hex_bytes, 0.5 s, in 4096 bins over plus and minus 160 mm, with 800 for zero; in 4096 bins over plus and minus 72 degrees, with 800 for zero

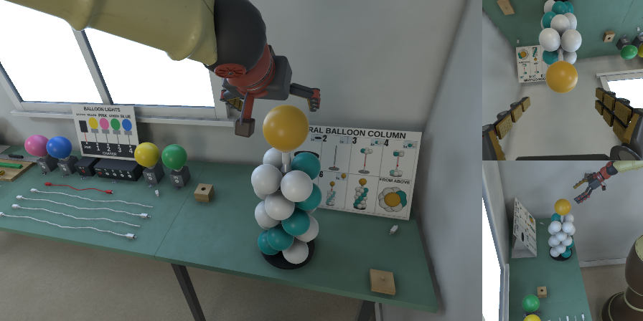R 45 268 532, 24 67 71, -94 -2 34, 132. Camera 822, -6 60 80, 99 10 0

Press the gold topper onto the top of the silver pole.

done
